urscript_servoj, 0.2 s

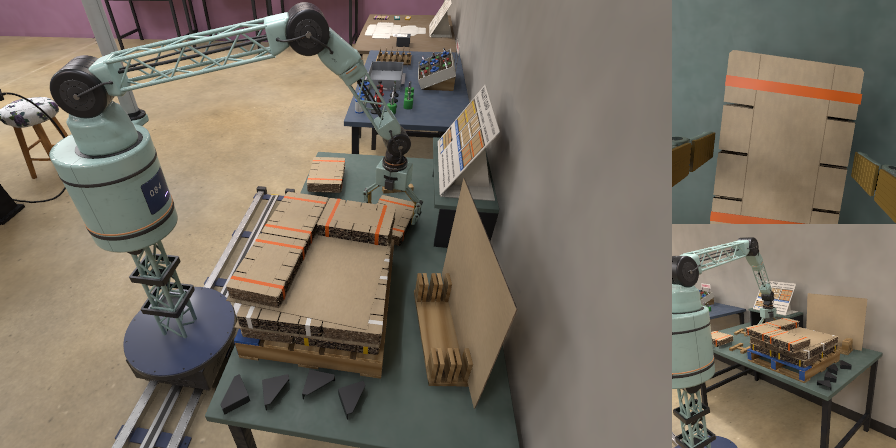R joints -18 76 72 0 32 -58, 914 285 54, 0 0 -100, 97 -25 0, 176. Torso joints 344. Base. Camera 939 -1007 1055, -15 76 -63, 99 17 -3
servoj([-0.3119, 1.3228, 1.2634, 0.0022, 0.5511, -1.0072])
rq_move(0)
set_torso([0.344])
set_base([0.000, 0.000, 0.0000])

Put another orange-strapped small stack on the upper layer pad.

rq_move(51)
